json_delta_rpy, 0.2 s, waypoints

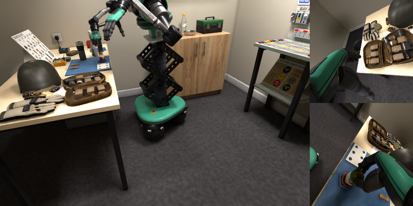R 456 -10 867, 0 0 -100, 1 100 0, 18, tips 15 30 124, 24 62 125, 6 64 125, -10 41 57, -22 41 52. L 346 478 1032, 0 1 -100, -85 -53 -1, 96, tips 15 12 123, 21 -106 124, 4 -106 125, -12 -107 122, -28 -104 102. Base. Camera 388 1541 1207, -19 -84 -51, -97 25 -5

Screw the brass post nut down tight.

{"right": {"position": {"x": -1.0, "y": 1.1, "z": 0.6}, "rotation": {"roll": 0.1, "pitch": -0.3, "yaw": -19.5}, "grip": 0.04, "thumb": {"thumb_x": 1.9, "thumb_y": 11.2, "thumb_z": -3.0}, "index": {"index_x": -0.9, "index_y": -5.1, "index_z": -1.5}, "middle": {"middle_x": -0.2, "middle_y": -6.9, "middle_z": -2.6}, "ring": {"ring_x": 0.0, "ring_y": 0.5, "ring_z": -0.5}, "little": {"little_x": 0.4, "little_y": 0.0, "little_z": 0.1}}, "left": {"position": {"x": 0.1, "y": 0.1, "z": 0.0}}, "base": {"forward": 0.1, "left": 0.0, "turn_left": 0.0}}
